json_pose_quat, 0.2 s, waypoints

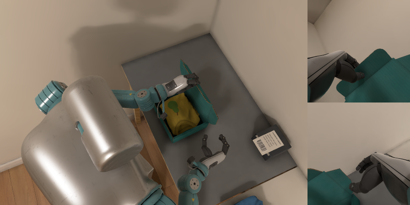R 435 -167 182, 70 67 -26, 69 -72 0, 45, tips 15 16 124, 21 76 125, 4 77 125. L 523 32 271, 82 -27 -50, -48 15 -86, 0, tips 15 -41 124, 21 -55 125, 3 -54 126. Base. Camera 15 -261 1254, 30 32 -90, 73 -69 0
{"right": {"position": [0.435, -0.167, 0.182], "rotation": [0.228, -0.735, -0.297, -0.566], "gripper": 0.045, "thumb": [0.015, 0.016, 0.124], "index": [0.021, 0.076, 0.125], "middle": [0.004, 0.077, 0.125]}, "left": {"position": [0.523, 0.032, 0.271], "rotation": [0.293, -0.511, 0.701, -0.403], "gripper": 0.000, "thumb": [0.015, -0.041, 0.124], "index": [0.021, -0.055, 0.125], "middle": [0.003, -0.054, 0.126]}, "base": [0.000, 0.000, 0.000]}

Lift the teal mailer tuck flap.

{"right": {"position": [0.436, -0.167, 0.182], "middle": [0.004, 0.076, 0.125]}, "left": {"position": [0.523, 0.031, 0.261], "rotation": [0.304, -0.504, 0.691, -0.420], "thumb": [0.017, -0.053, 0.120], "index": [0.020, -0.047, 0.122], "middle": [0.004, -0.045, 0.121]}, "base": [0.000, 0.000, 0.001]}
